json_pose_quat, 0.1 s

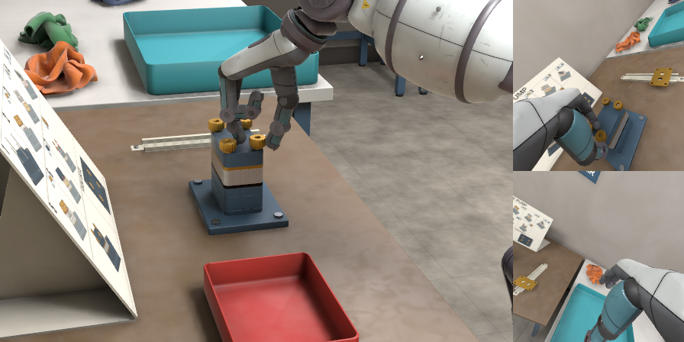R 545 -430 444, 0 0 -100, 100 0 0, 119, tips 21 -14 152, 30 130 154, 6 130 155. L 683 200 135, 1 0 -100, -89 46 -1, 16, tips 21 -32 153, 23 -83 155, 9 -54 86. Camera 837 1342 585, -12 -91 -40, -99 13 1
{"right": {"position": [0.545, -0.430, 0.444], "rotation": [0.001, 0.708, 0.707, 0.001], "gripper": 0.119, "thumb": [0.021, -0.014, 0.152], "index": [0.030, 0.130, 0.154], "middle": [0.006, 0.130, 0.155]}, "left": {"position": [0.683, 0.200, 0.135], "rotation": [0.003, -0.522, 0.853, -0.002], "gripper": 0.016, "thumb": [0.021, -0.032, 0.153], "index": [0.023, -0.083, 0.155], "middle": [0.009, -0.054, 0.086]}}

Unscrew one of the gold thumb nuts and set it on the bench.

{"right": {"position": [0.545, -0.429, 0.445]}, "left": {"position": [0.683, 0.200, 0.134], "rotation": [0.002, -0.482, 0.876, 0.002], "middle": [0.008, -0.055, 0.090]}}
